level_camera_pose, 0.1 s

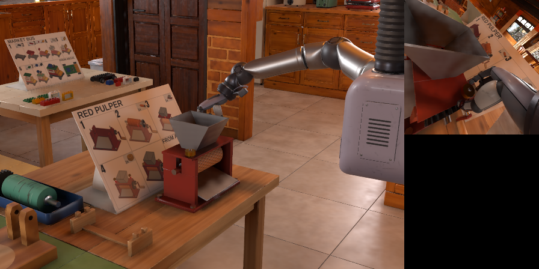R 19 491 1521, -5 98 -19, -100 -5 -2, 28, tips 12 11 104, 13 67 105, 6 37 62, -8 34 55. Base. Camera 656, 0 32 95, 100 -1 0
R505623630495598481400495498028t500500500i500500500m500500500r500500500 B500500500

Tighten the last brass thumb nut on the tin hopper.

Rm500500499
